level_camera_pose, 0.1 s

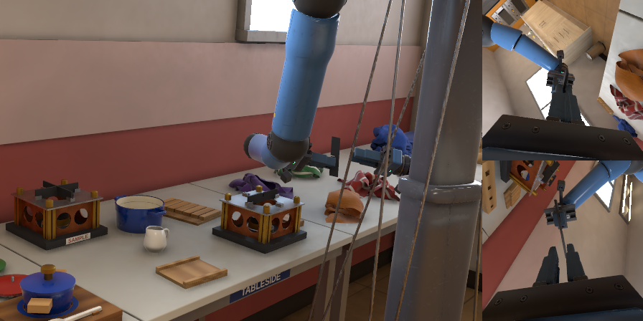R 371 388 1836, -98 -17 -8, 17 -63 -76, 18. L 289 408 1798, 98 18 9, -18 64 75, 3. Base. Camera 613, 2 23 97, 100 -7 0
R593597709402483492517437424018 L572602699598518509482564575003 B500500500

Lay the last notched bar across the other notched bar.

R591597709402483491518437425018 L572602699598517509482564575000
